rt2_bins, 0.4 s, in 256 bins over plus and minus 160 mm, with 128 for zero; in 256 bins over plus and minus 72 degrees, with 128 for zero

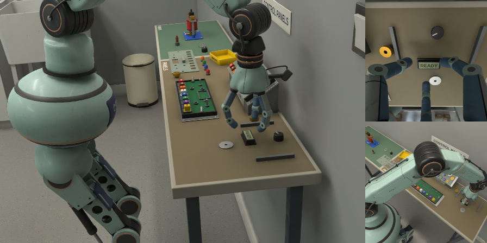R 445 -370 48, -1 1 -100, -51 -86 0, 60, tips 0 -39 146, 33 19 146, -33 19 146. Base. Camera 231 -1361 542, 4 90 -43, 99 -8 -7

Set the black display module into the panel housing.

0 129 126 126 128 128 128 146 128 128 128 128 128 128 128 128 128 128 128 128
